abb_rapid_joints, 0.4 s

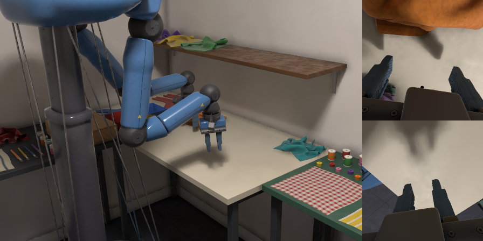R joints 20 -18 131 3 -109 -69, 315 -290 108, 8 2 -100, 76 -64 5, 32. L joints -14 27 67 0 -94 3, 580 95 47, 0 0 -100, -18 -98 0, 94. Torso joints 692. Base. Camera -813 -1255 766, 66 67 -34, 70 -72 -5
T_ROB_R: MoveAbsJ [19.8,-17.9,131.1,2.6,-108.9,-68.8], vmax, fine, tool0;
T_ROB_R: g_MoveTo 31.6;
T_ROB_L: MoveAbsJ [-13.6,26.6,67.0,-0.2,-93.6,3.0], vmax, fine, tool0;
T_ROB_L: g_MoveTo 93.7;
Set_torso [691.5];
Set_base [0.0,0.0,0.0];

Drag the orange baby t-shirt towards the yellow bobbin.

T_ROB_R: MoveAbsJ [19.8,-18.0,131.1,2.6,-108.9,-68.8], vmax, fine, tool0;
T_ROB_L: MoveAbsJ [-13.2,28.9,62.6,0.0,-91.0,2.6], vmax, fine, tool0;
T_ROB_L: g_MoveTo 53.7;
Set_base [-0.2,0.1,0.0];
